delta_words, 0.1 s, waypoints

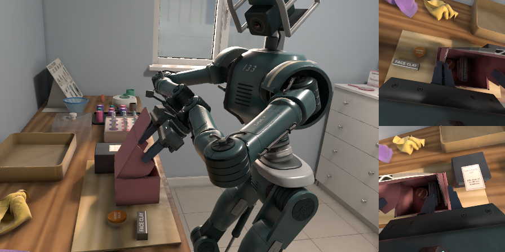R -141 386 1021, -65 73 -19, -28 0 96, 30. L -101 385 861, -67 73 -11, -17 -1 99, 3. Base. Camera 545, 2 31 95, 100 -7 0

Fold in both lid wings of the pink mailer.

R right 12 up 12 away 3 tipaway 0 L down 1 near 1 tipright 1 open 2 B500499500
